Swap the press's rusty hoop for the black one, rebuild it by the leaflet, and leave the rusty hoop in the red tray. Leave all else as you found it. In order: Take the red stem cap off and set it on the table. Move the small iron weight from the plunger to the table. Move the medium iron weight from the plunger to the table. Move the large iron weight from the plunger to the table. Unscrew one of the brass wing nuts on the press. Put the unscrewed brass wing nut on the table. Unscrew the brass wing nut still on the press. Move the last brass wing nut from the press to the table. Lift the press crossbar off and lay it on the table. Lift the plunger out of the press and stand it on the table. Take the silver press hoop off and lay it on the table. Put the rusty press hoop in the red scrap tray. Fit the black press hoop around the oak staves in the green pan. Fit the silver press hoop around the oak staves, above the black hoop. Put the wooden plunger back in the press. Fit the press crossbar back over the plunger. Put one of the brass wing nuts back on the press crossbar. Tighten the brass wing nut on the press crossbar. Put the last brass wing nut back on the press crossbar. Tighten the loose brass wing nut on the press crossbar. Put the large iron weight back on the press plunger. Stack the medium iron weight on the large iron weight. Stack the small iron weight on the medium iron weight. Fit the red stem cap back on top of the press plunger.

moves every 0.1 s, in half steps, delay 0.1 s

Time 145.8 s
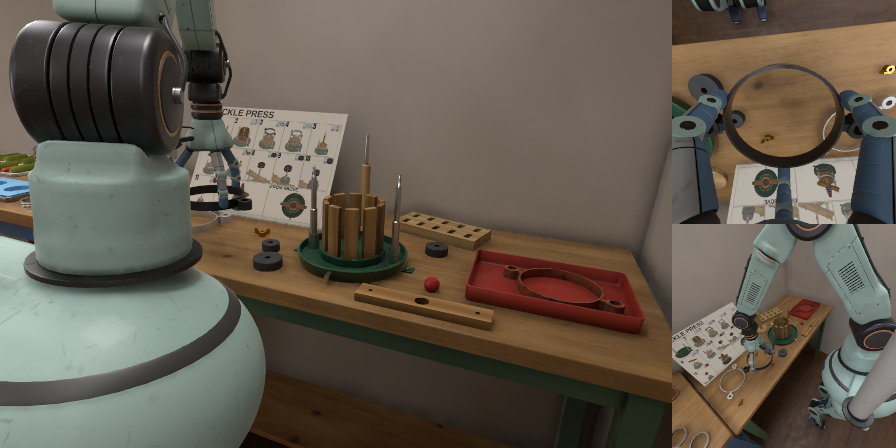C519 R440557471499600500448499585131t500425647i564537647m438536647e446429415

R578428488500496500500
R584436487
R591444484500496498500
R595452485
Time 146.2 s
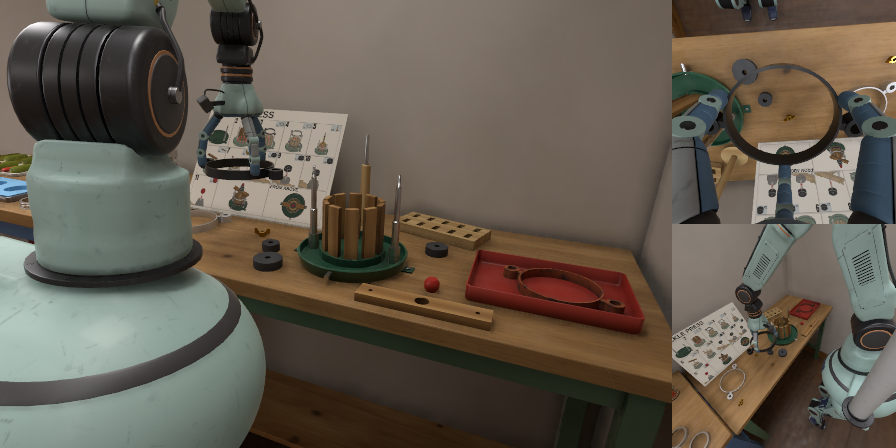C519 R456541468499600500446499584130t500425647i563537647m439536647e452422404

R599458485498496498500i482487503m517488502
R601462484
R601470484500498500500
R603476484500496500500
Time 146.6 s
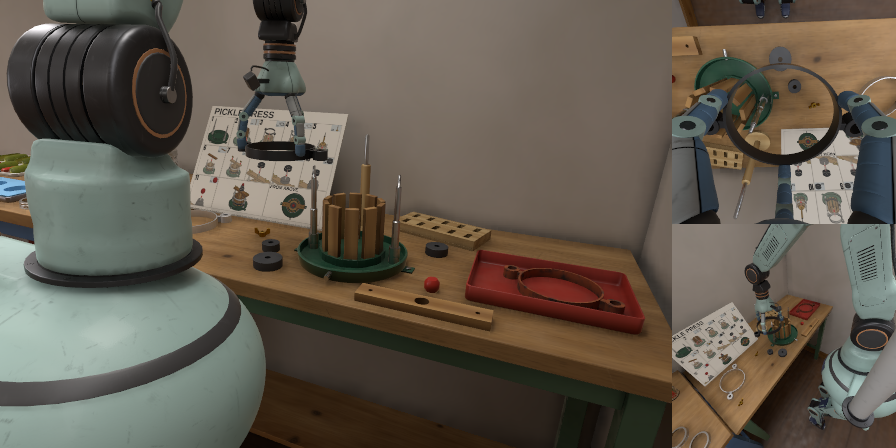C519 R477532465499600500443500582130t500425647i563537647m439536647e458419398

R603486482
R603498484500498498500
R593516484500498498500m516488502
R579530487
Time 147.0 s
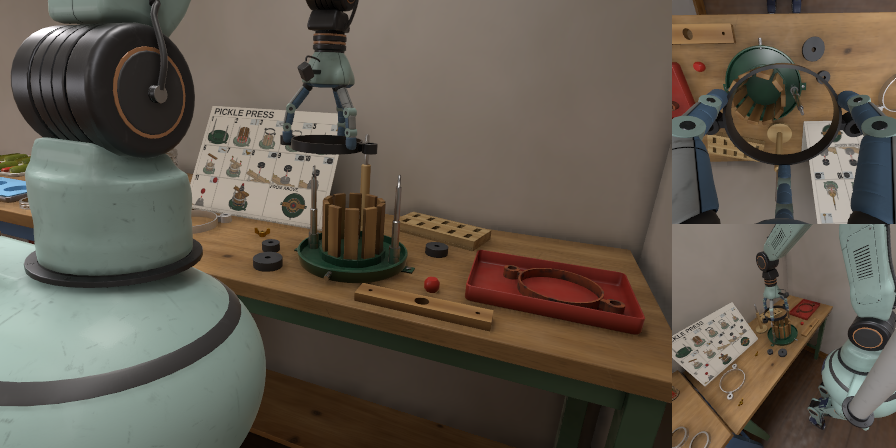C519 R499529461499600500441499581130t500425647i563537647m439536647e465421397

R545534494
R516532498
R502520498
Ri483487503m516488503
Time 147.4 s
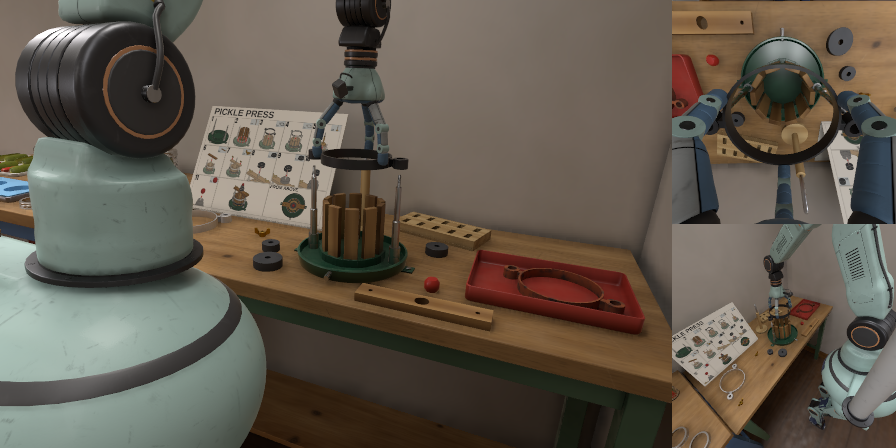C519 R511536459499600500441499581130t500424647i563537647m439536647e471424401

hold
hold
R498514502500496500500
R498532502500492500500
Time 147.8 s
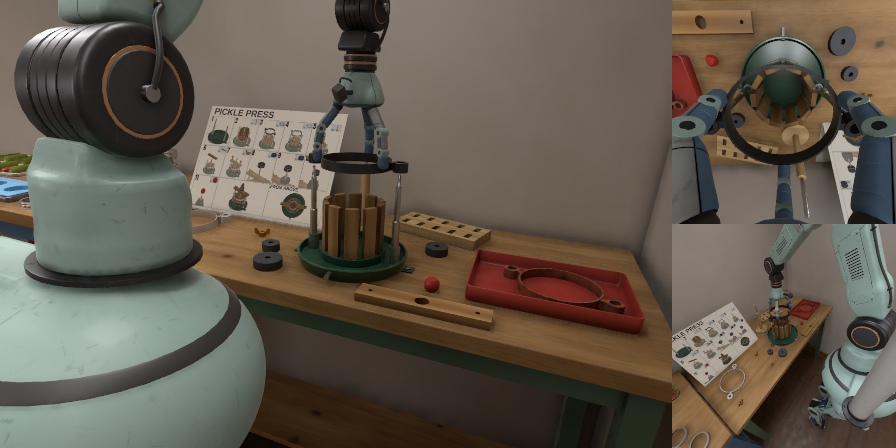C519 R511537459499600500441500581130t500424647i563536647m439536648e471424401

R498546502
R500550500
R500550500i484486503m516487502
R500546500
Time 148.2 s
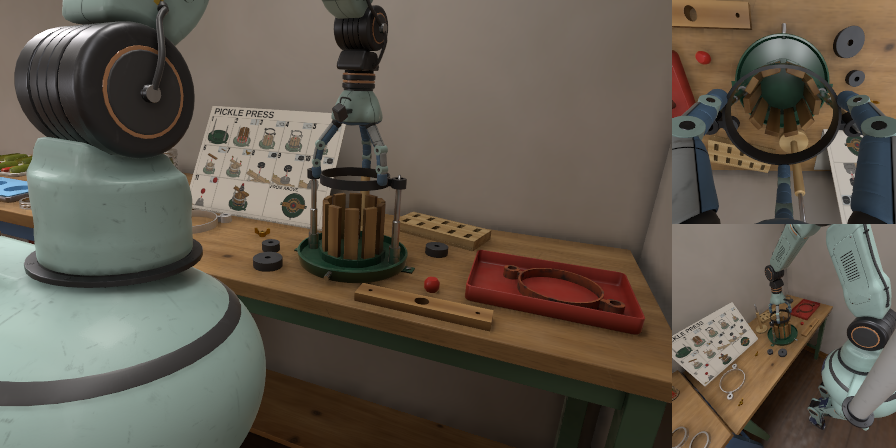C519 R510546459499600500438500579130t500424647i563536647m439536648e474427405

R498538500
R500528500
R500514498
hold
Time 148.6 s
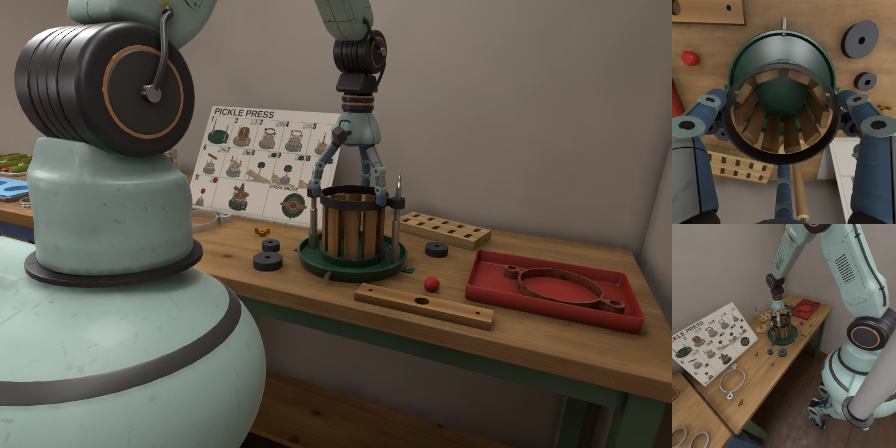C519 R510554460499600500438500579130t500424647i563536647m439535648e477431409

Rm514487502
hold
hold
R500514502
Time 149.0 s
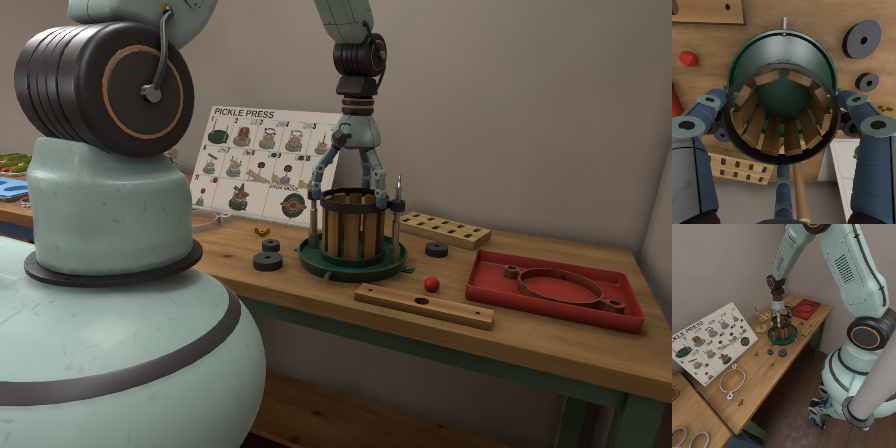C519 R510555459499600500438500579130t500423647i563535647m438534648e477431409

R500530502502502500500
R500534500
R500526498502500500500t500517503i485487502
R498514498
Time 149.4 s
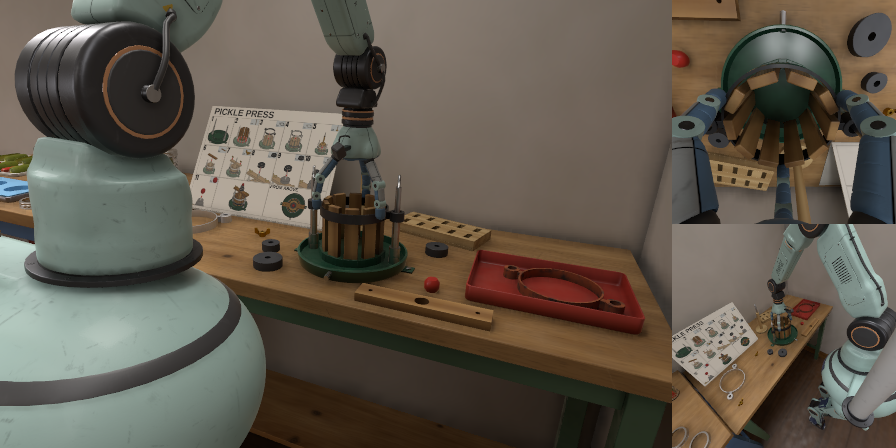C519 R510561460499600501439499579130t500423647i563535647m438534648e478433412

R500504500
hold
hold
hold
R500516500
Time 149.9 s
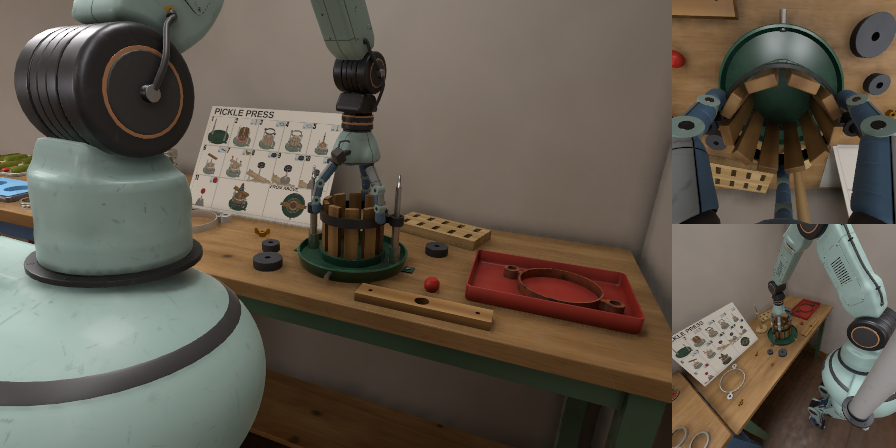C519 R510562459499600501439498579130t500423647i563535647m438534648e479434413

R500532500
R500532500
R500522500t500513503i489490502m510491502
R500512500t500504501i496497501m503497501
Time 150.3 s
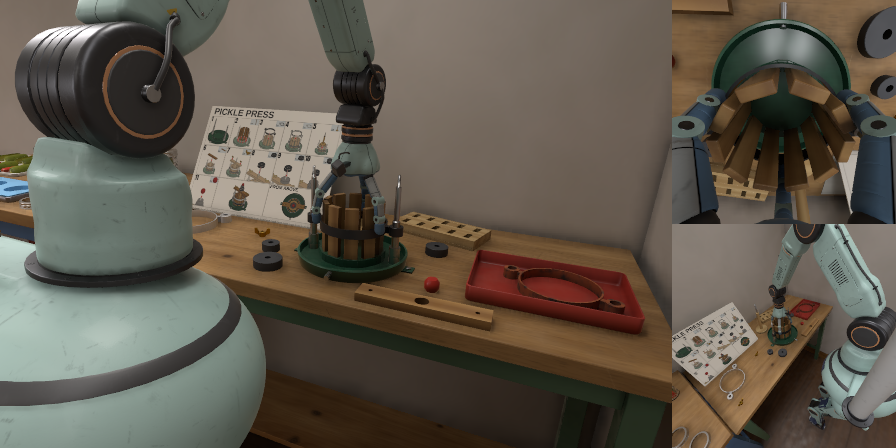C519 R510568460499600501439498579130t500423647i563535647m438534648e481437415

Rt500499500i501501500m499501500
Rt500497500i503502500m497502500
Rt500497500i503502500m497502500
Rm497502500
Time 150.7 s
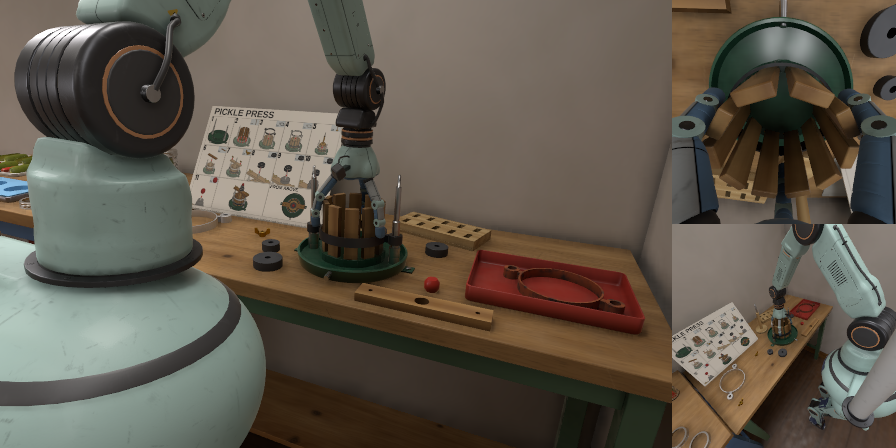C519 R510569460499600502439498579136t500421647i565537647m436536648e481438416

Rt500501500i502501500m497502500
Ri501501500m498502499
Ri501501500
Rt500501500i500501500m499501499
hold
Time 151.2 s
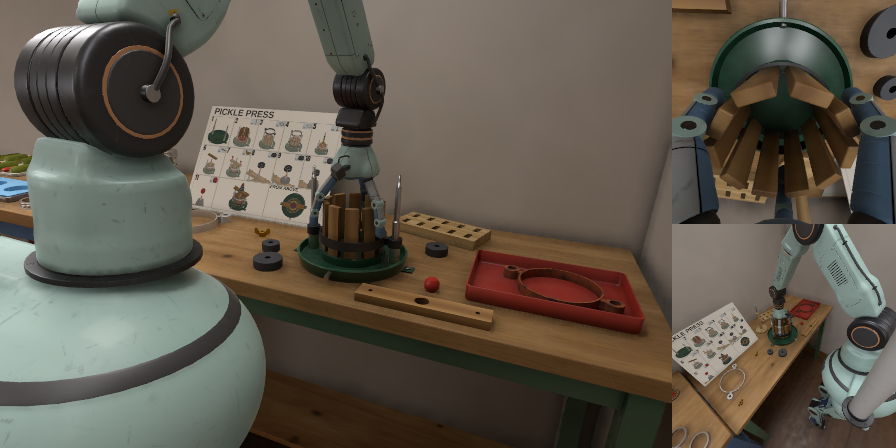C519 R510569460499600501439498579140t500421647i568539647m433538647e481438416

hold
R500486500t500497500i503502500m497502500
R500470500
R500456500
R500446500m499501500
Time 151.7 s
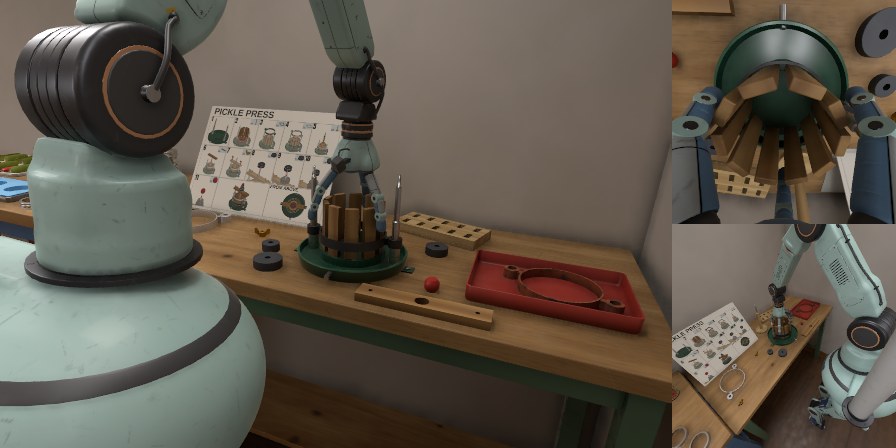C519 R510565460499600501439498579142t500419646i571541647m429540646e480436414

R500438500
R500438500
R500438500
R498436502
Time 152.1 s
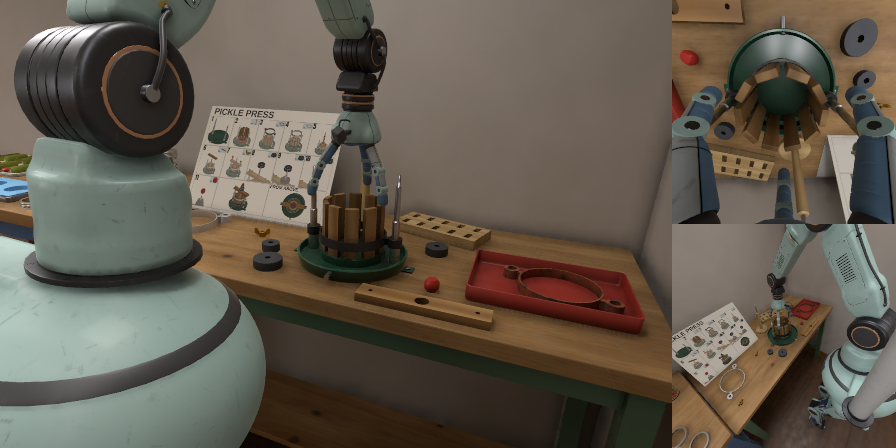C519 R510551460499600502439498579142t500418646i571541647m429541646e476430408

R487426506500496500500
R472418512500490500500
R446430523500488500500
R424452536498486500500
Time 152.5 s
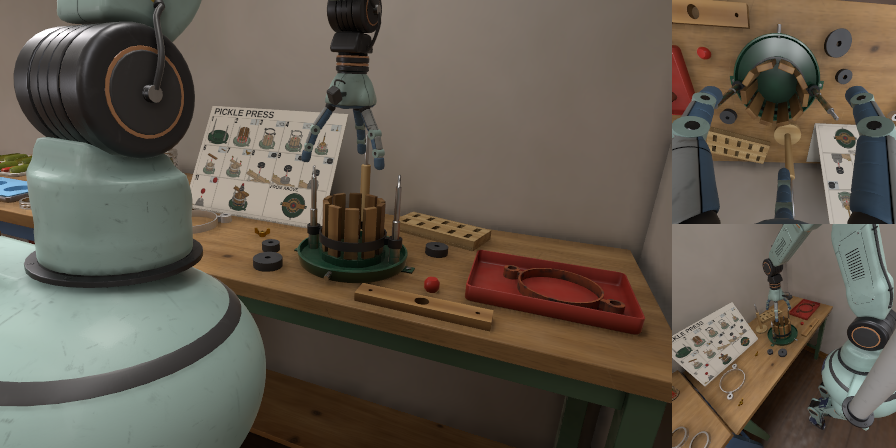C519 R506535461500600502435498576142t500418646i571541647m429541646e470424401

R407476544498482500500
R403496545500480502500
R401512545500478502500
R401520545500478500500
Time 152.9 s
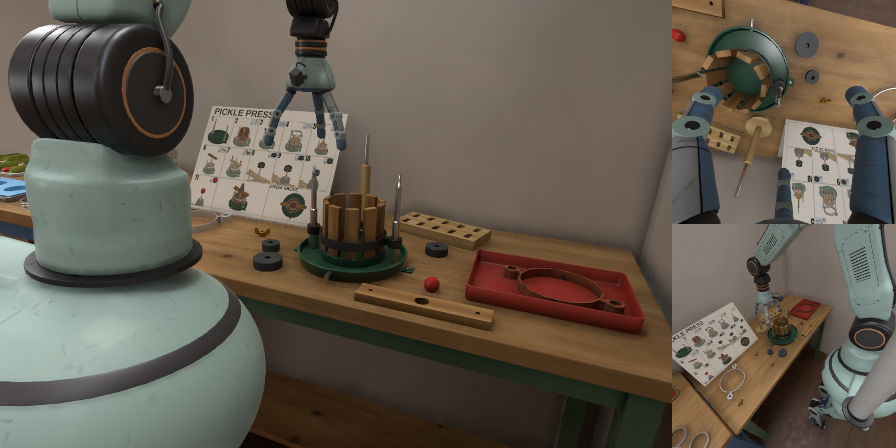C519 R486531471500600501425499567142t500418647i571541647m429541646e462422401

R401526545500478500500
R403532543500476502500
R405536544500474502500
R405540542502476500500
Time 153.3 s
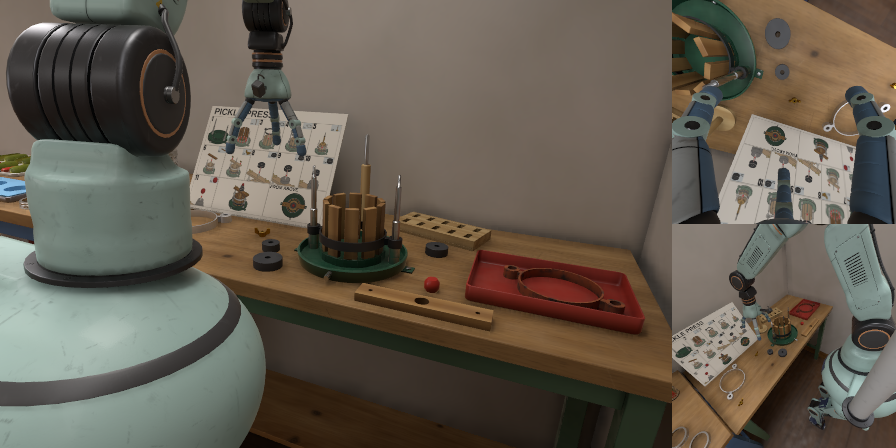C519 R465537480500600500415500552142t500418647i571541647m429541646e456425409

R405542542502476500500
R407544542500476502500
R409548542500478502500
R410550540500478500500
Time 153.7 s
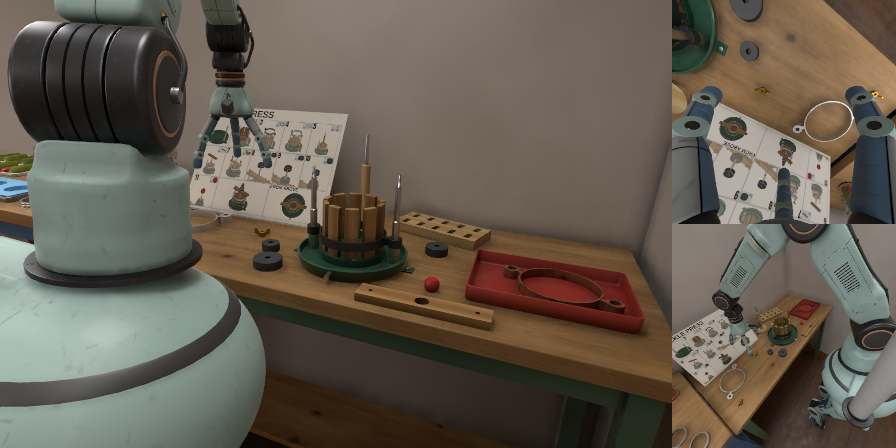C519 R444546489500600500407500536142t500418647i571541647m429541646e448431419

R412552538502480500500
R414556539502482502500
R418558537502484502500
R427558532500486500500
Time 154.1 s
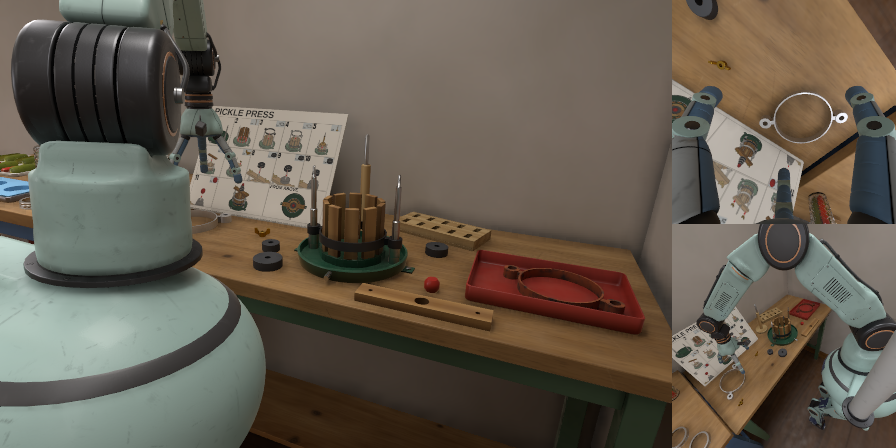C519 R425558498500600500402500522142t500418647i571541647m429541646e439442430

R446552523500490500500
R468540514502494500500
R487522506
hold
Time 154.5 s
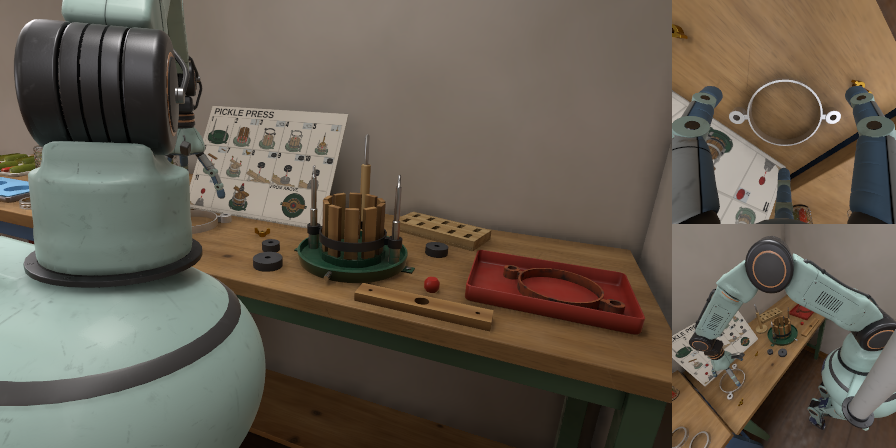C519 R415568503501600500401501515142t500418647i571541647m429541646e432452437

hold
hold
hold
R494518513
R491536525
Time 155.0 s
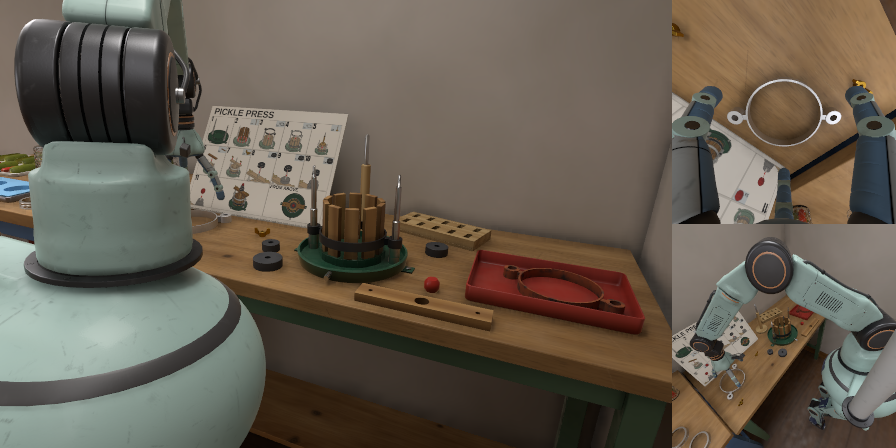C519 R415569503500600500401500515142t500418647i571541647m429541646e432452437

R490548527500498502500
R491548523
R494548513
R497544506t500505500i496498500m505497500
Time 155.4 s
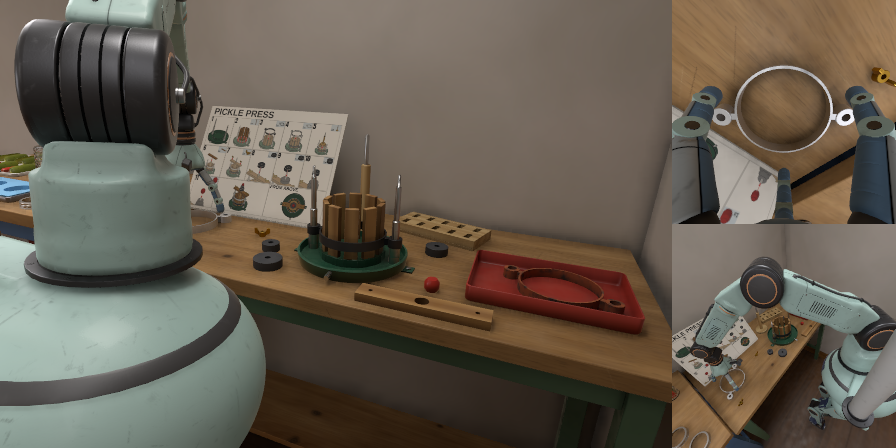C519 R413579508500600500401500514142t500418647i571541647m429541646e430462443

R500534502
R500526500t500505500
R500514498t500504500i497498500m504498500
Ri497498500m504498500
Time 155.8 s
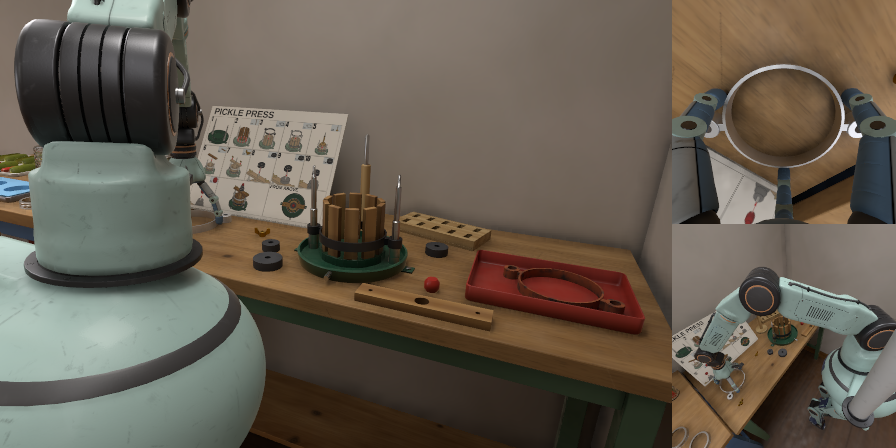C519 R412586509500600500401500514137t500423647i567539647m434538647e429467445

R500500500t500498500i497498499m504498500
Rt500499500i501500500m501500500
Rt500506502i493496502m507496502
Rt500513503i485492504m515491503
Rt500516503i480489504m520488503
hold
R500498500
R500488500
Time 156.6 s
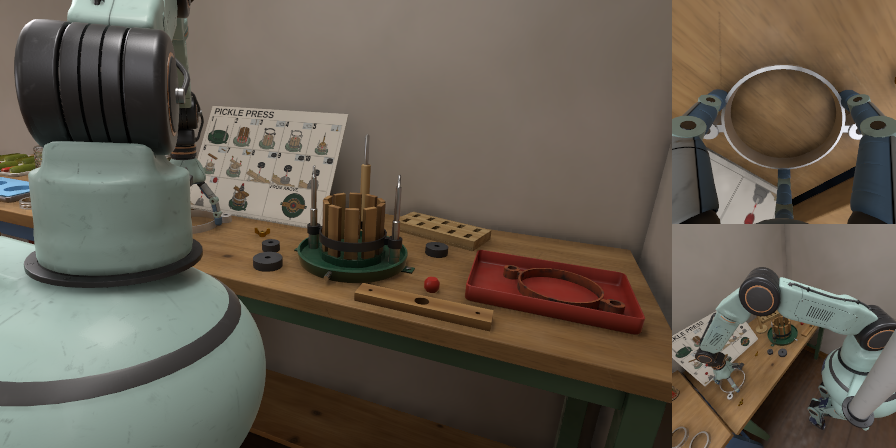C519 R412586509500600500401500514131t500425647i564537647m438536647e429467445

R500472500i482489503
R500454500
R502440500500502500500
R511428493500504500500
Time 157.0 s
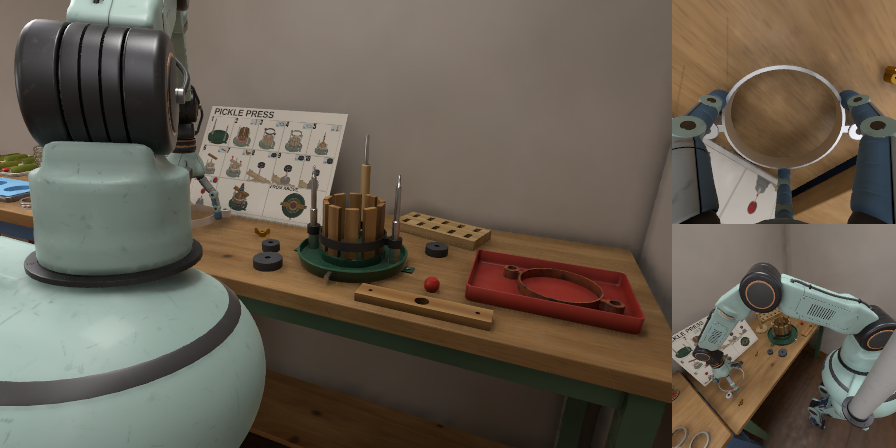C519 R413581509500600500401500514130t500426647i564537647m438536647e430464444

R526418487500508500500
R545418478498512500500
R563422470498514500500
R574432464498516500500
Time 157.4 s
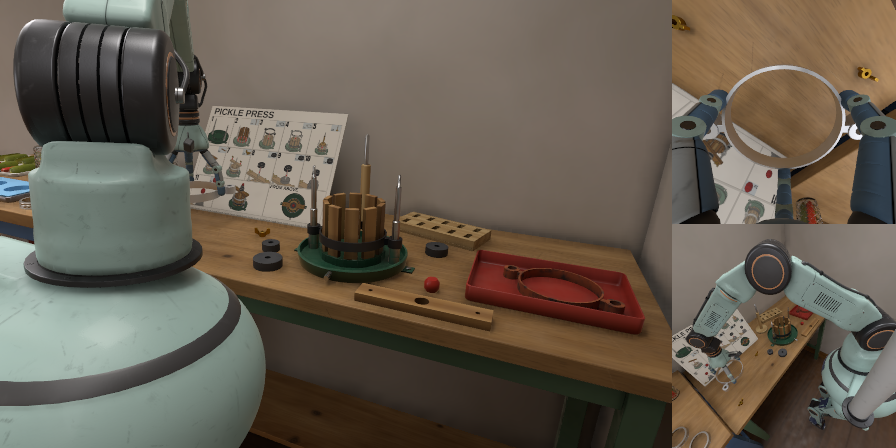C519 R418564506500600500402500520130t500426647i564537647m438536647e434452437

R580438460500518500500
R582446459500520500500
R587450457498522498500
R589454458498522498500
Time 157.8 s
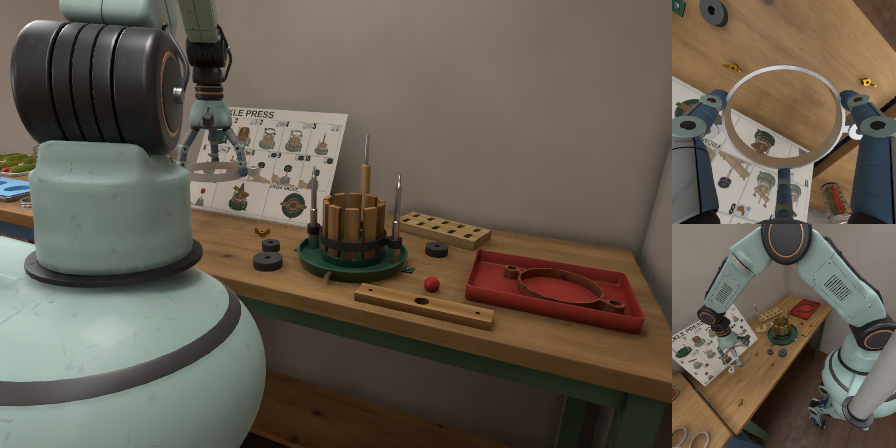C519 R435551497499600501406499533130t500426647i564537647m438536647e443439427

R589456458498522500500
R589460456498524500500
R591462454498524500500
R591466454500524498500
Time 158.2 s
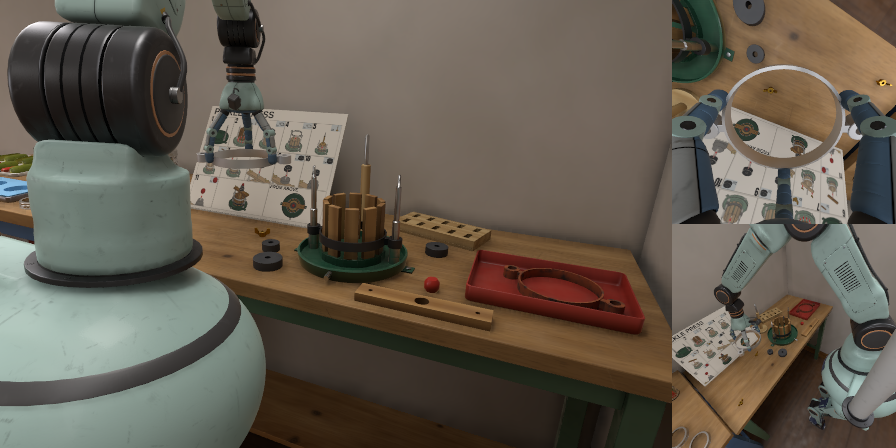C519 R454542488499600500413499549130t500426647i564537647m438536647e452430417

R593468454500524498500
R593470454498522500500
R593474454498522500500
R593478454498522498500
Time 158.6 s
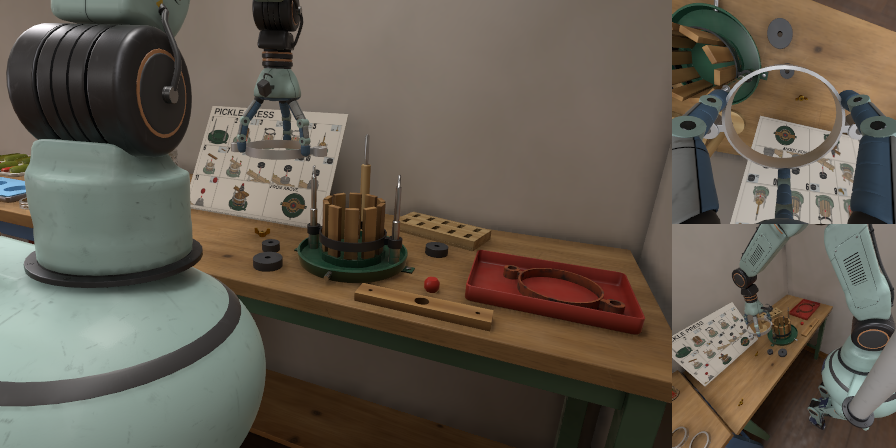C519 R474535478499600500423499564130t500426647i564537647m438536647e458425408

R593480452498520498500
R595486452500518500500
R595494452500516500500
R587506455498514498500
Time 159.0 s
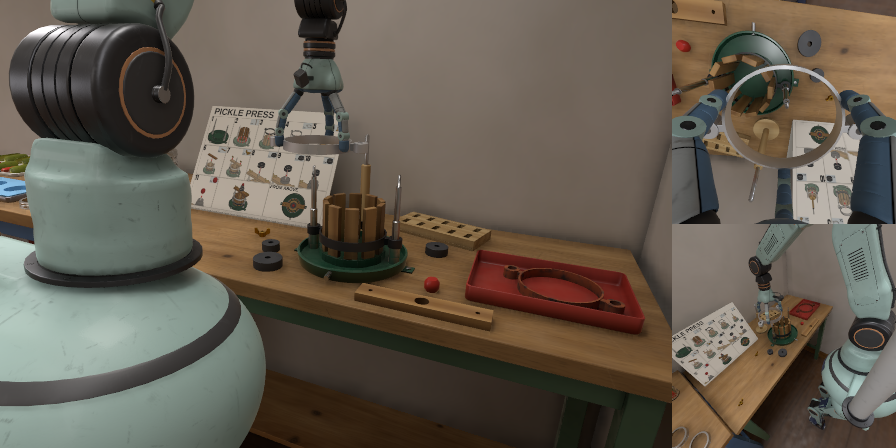C519 R495531467499600500434499575130t500426647i564537647m438536647e465422401

R574520464498510498500
R545528478500506498500
R519528491500504498500
R502518498
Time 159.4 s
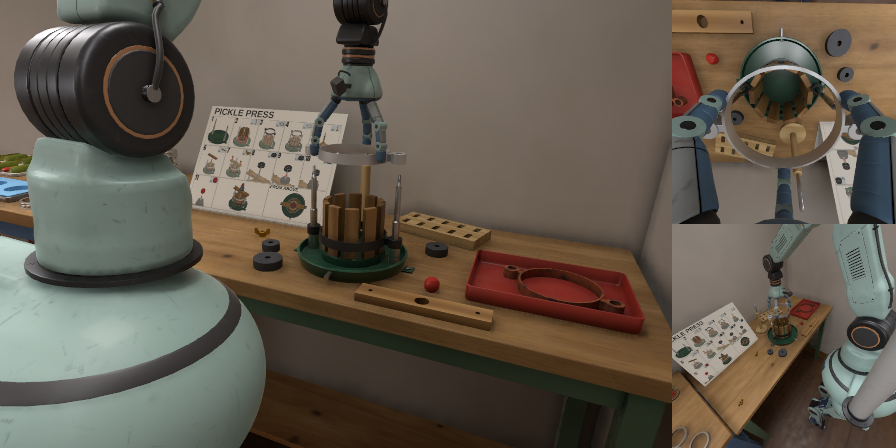C519 R510535460499600500440499580130t500426647i564537647m438536647e471424400

hold
hold
R500498498
hold
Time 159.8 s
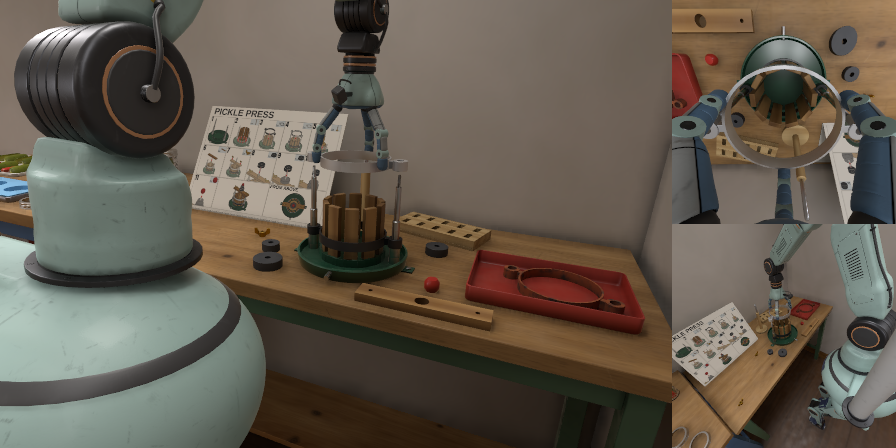C519 R511537459500600500441500580130t500426647i564537647m438536647e471424401

R500498500
R500500500
R498512500
R498524500
R500530500
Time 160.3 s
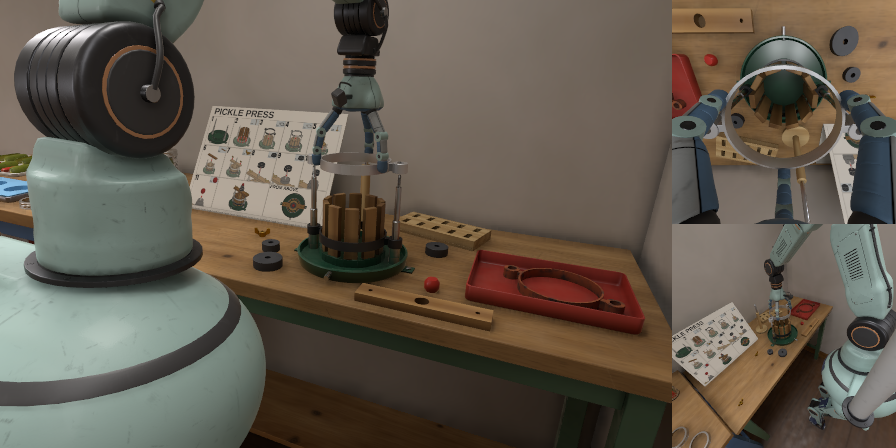C519 R510539459500600500441500580130t500426647i564537647m438536647e472425402

R500528500i483488503m520489503
R500524498
R500520500
R500512500
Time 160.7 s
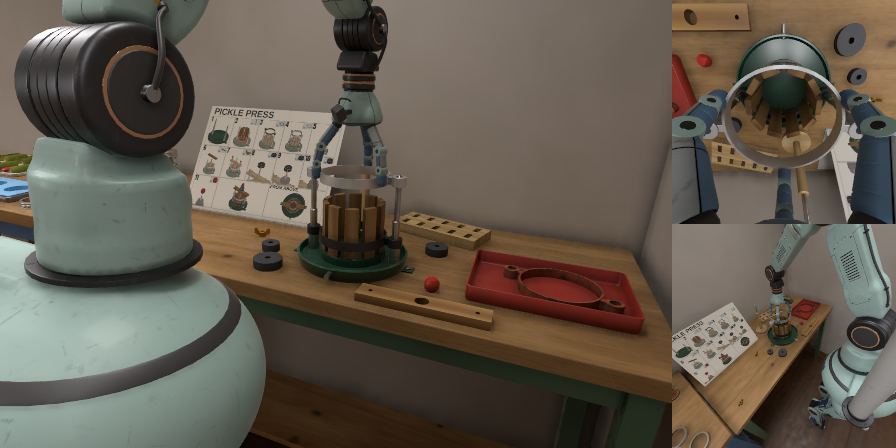C519 R510545459500600500441500580130t500425647i564536647m439536647e474427405

hold
hold
hold
hold
R500522500
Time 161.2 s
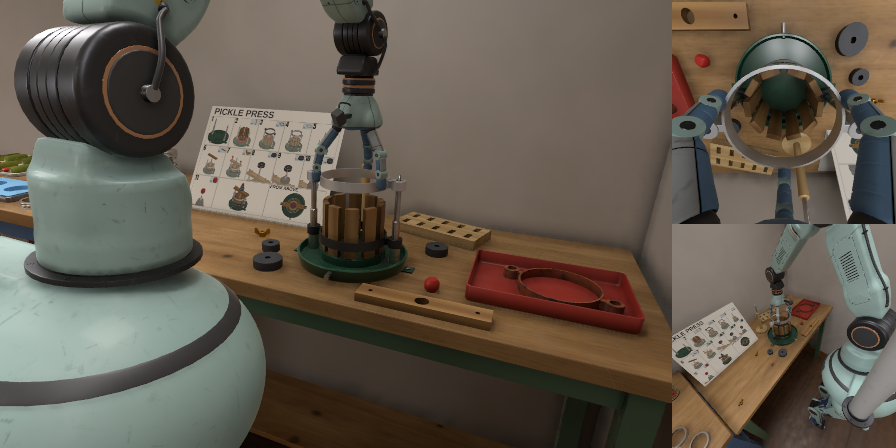C519 R510546459500600500441500580130t500425647i564536647m439536647e474427405

R500548500
R500558500i482490503m518489502
R500554500
R498542498
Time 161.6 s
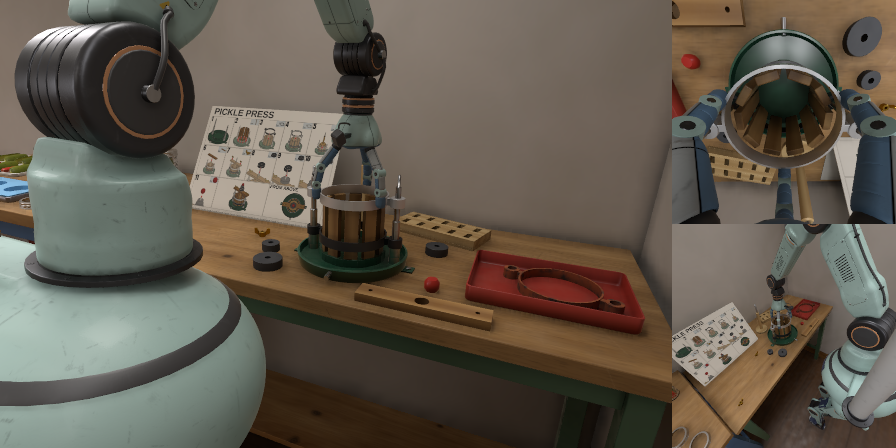C519 R510556459500600500441500580130t500425647i564536647m439536647e477431409

R498528498t500511502i486492503m514491502
R500514500t500504501i496497501m505497501
Rt500499500i501500500m499501500
Rt500497500i503502500m497502500
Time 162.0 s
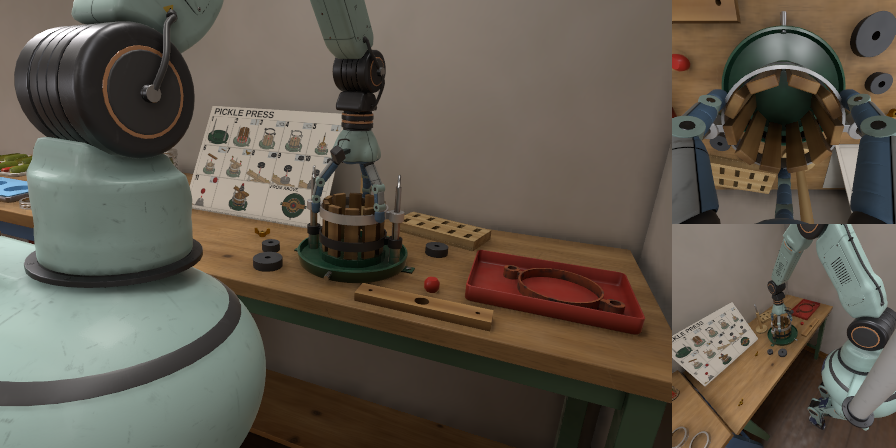C519 R510562459500600500440500580134t500424647i566537647m437537647e479434413

Rt500495500i504502500m496502500
Rt500494500i505503500m493504500
Rm494503500
Rt500499500
Rm499500500
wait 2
R500486500
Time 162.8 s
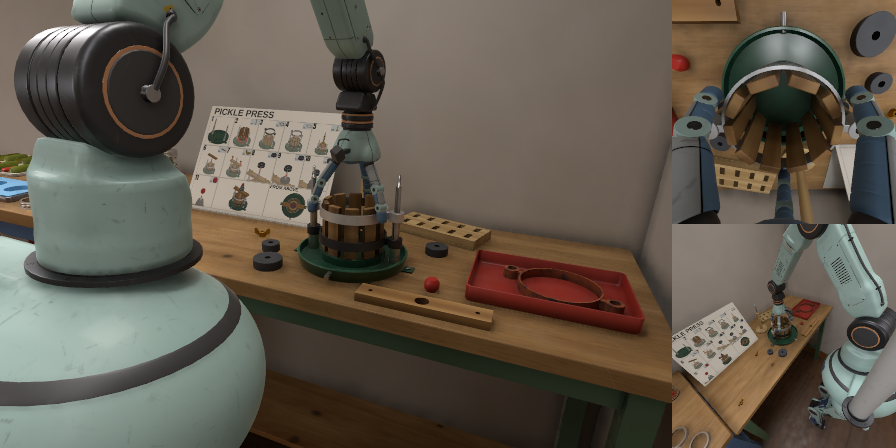C519 R510562459500600500441500580142t500418647i571540647m429541647e479434412

R500470500
R500454500
R500446500t500505500i495498500m505497500
R500446500t500512500i489495500m510494500
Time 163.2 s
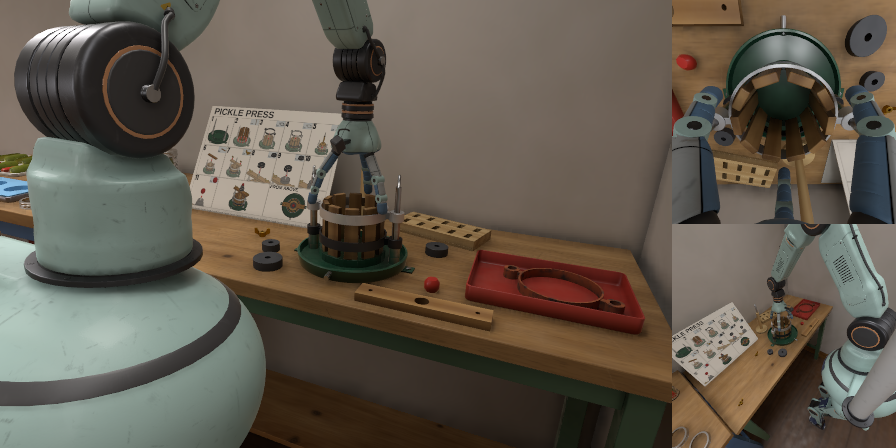C519 R510556459500600500441500580142t500418647i571540647m429541647e477431410

R500450500
R500458502t500509499i491495499m508495499
R499468504t500506499i491495499m509495499
R501472506t500505500i491494500m509495500
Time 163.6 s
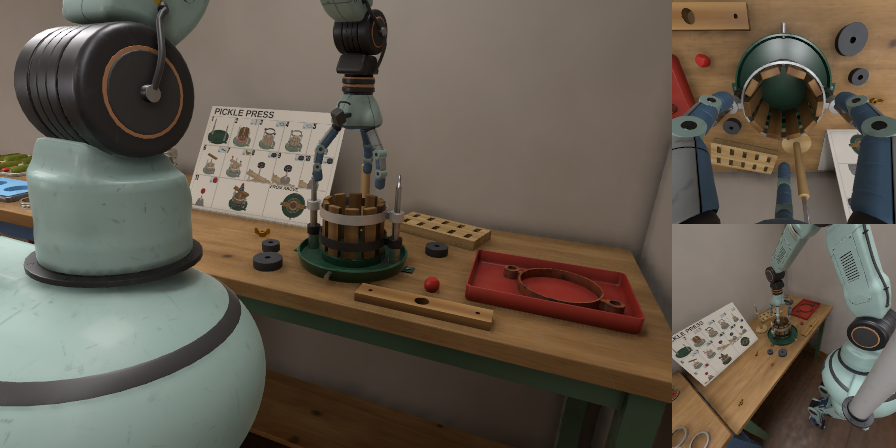C519 R510545459500600500441500580123t500431647i560535647m440535647e474427405

R501476508t500506500i490494500m510494500
R502476512t500507500i490494500m510494500
R502476516t500508500i490494500m510494500
R504478519t500508500i490494500m510494500
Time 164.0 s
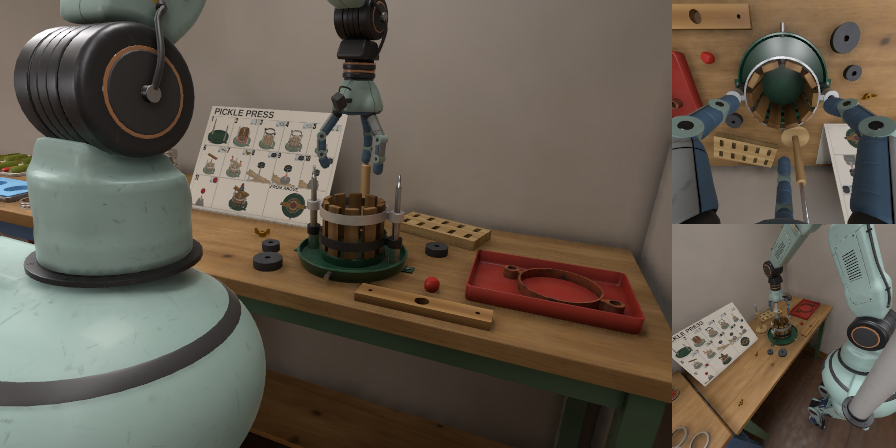C519 R511539461500600500441500580100t500438647i548528647m451528647e472426403

R504480519t500508500i490494500m510494500
R503482521t500508500i490494500m510494500
R503484523t500508500i490494500m510494500
R503486525t500511500i489494500m511494500
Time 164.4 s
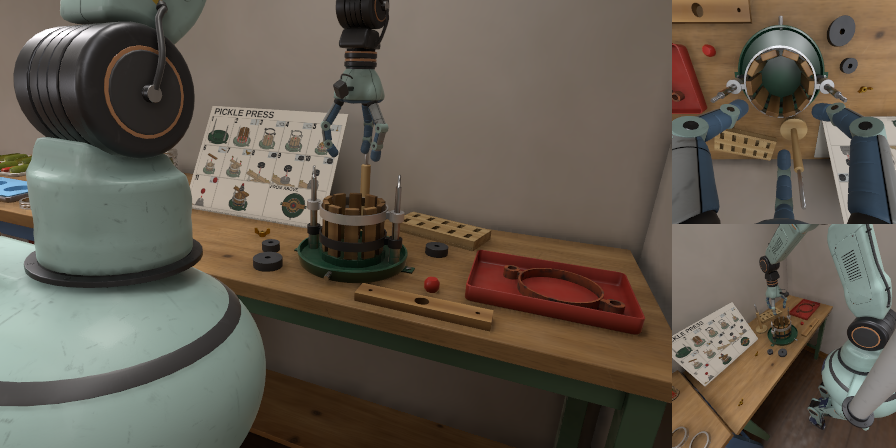C519 R511535465500600500441500580075t500448647i537521647m463521647e472426404

R503488525t500512500i489494500m511494500
R503488525t500512500i495497500m505497500
R505488525t500512500i496498500m504497500
R503490525t500509500i499499500m501499500
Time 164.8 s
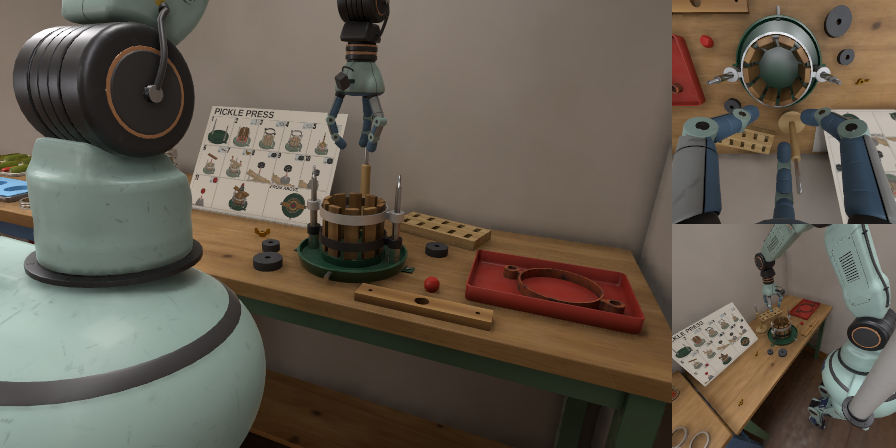C519 R512532471500600500441500580049t500462647i525515647m474515647e473427407

R502490527t500503499i493496498m507496498
R504490527t500504500i499499500m501499500
R504492527t500504499i495497498m505497498
R502494527t500509497i491495496m509495496
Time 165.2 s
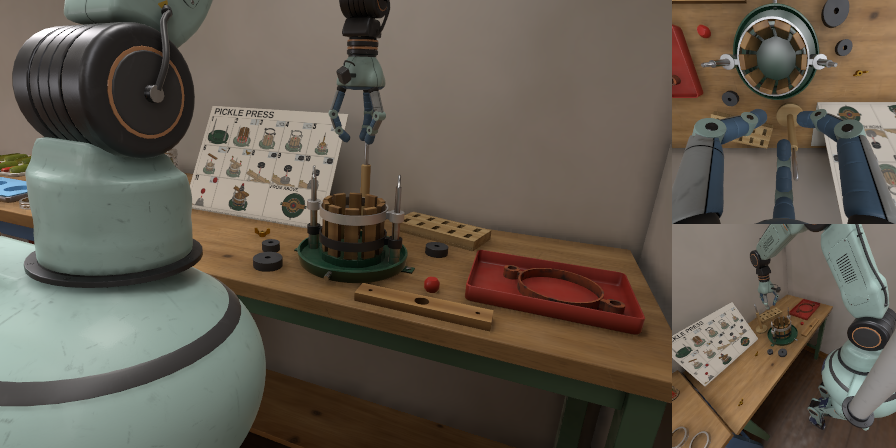C519 R513529476500600500441500580037t500469646i521512646m478512646e473430409

R502492527t500501500i499500500m501500500
R504492527t500499501i504503502m496503502
R504494527i507504503
R504496527
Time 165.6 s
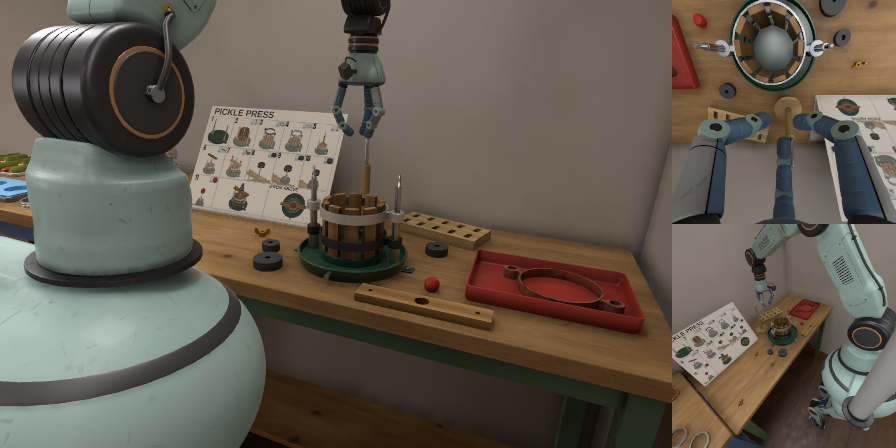C519 R514528482500600500441500580031t500474646i519511645m481511645e474432413

R502496527
R502496529m499500500
R504496529
R504498527
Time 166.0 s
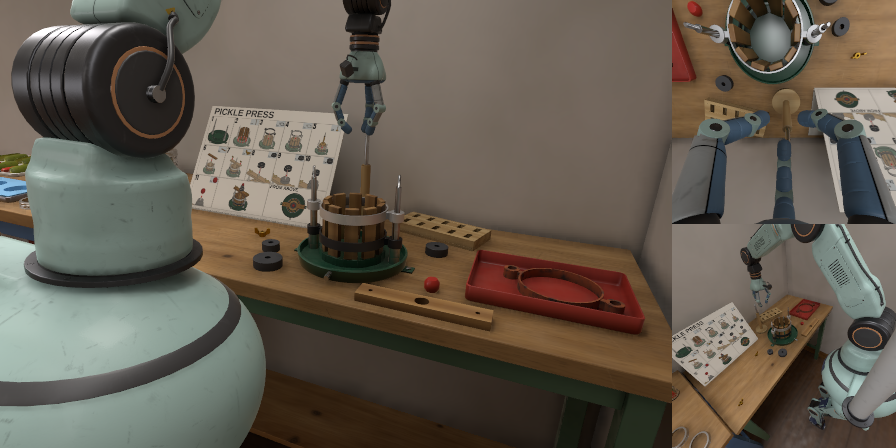C519 R514527488500600500441500580038t500473646i523513647m477513647e476436417

R505498525
R502498514
hold
hold
